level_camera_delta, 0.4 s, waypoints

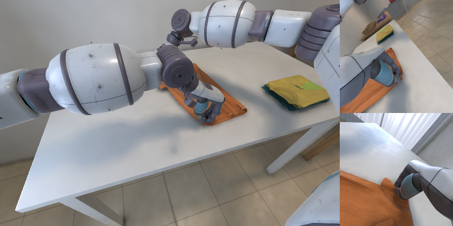R -45 394 606, -1 100 -1, -93 -1 -36, 0, tips 16 53 151, 26 68 154, 6 68 154. L 129 400 359, 2 100 1, -93 2 -36, 0, tips 22 -51 152, 31 -69 154, 6 -64 152. Base. Head -30 46. Camera 1221, 0 72 70, 100 0 0

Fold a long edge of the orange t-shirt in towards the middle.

R506479503499499502500t509527487i504478490m501490495 L502490500499501503500t503471486i498521491m501507497
